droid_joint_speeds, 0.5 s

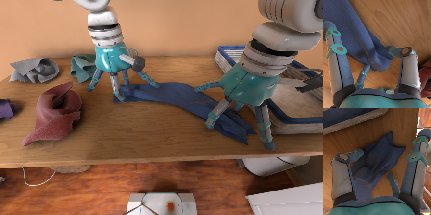R joints 61 45 -79 123 66 -83 -33, 325 -150 16, 1 0 -100, -54 84 0, 81, tips 0 -47 123, 94 0 110, 0 47 123, -96 0 108. L joints 68 36 -78 99 -106 80 -99, 415 107 20, 0 -1 -100, -100 -7 1, 55, tips 0 34 123, 95 0 110, 0 -34 123, -94 0 110. Torso joints 512. Base. Head 0 48. Camera 155 0 234, 67 0 -74, 0 -100 0

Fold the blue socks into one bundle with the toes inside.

[0.02, 0.02, 0.02, 0.05, 0.04, -0.03, 0.02, 0.36, 0.000, 0.000, 0.000, 0.000, 0.000, 0.000, 0.000, 0.000, 0.000, 0.000, 0.000, 0.000, 0.07, 0.07, 0.06, 0.10, 0.09, 0.08, 0.04, 0.57, 0.000, 0.000, 0.000, 0.000, 0.000, 0.000, 0.000, 0.000, 0.000, 0.000, 0.000, 0.000, 0.000, 0.000, 0.000, 0.000, 0.00, 0.00]
